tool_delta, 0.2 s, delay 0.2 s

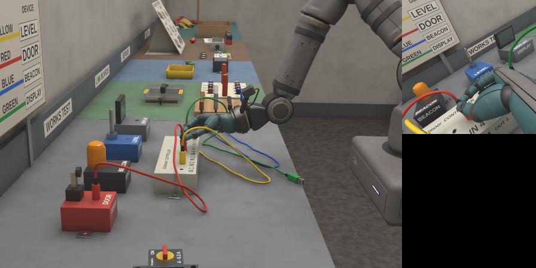R -26 349 1108, -67 33 -67, -69 5 72, 0, tips 16 35 103, 17 47 104, 6 38 53. Base. Camera 1290, 0 29 96, 100 -1 0

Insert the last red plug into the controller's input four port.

R496500501500499501500t498502499i498497499m500499504 B500500500
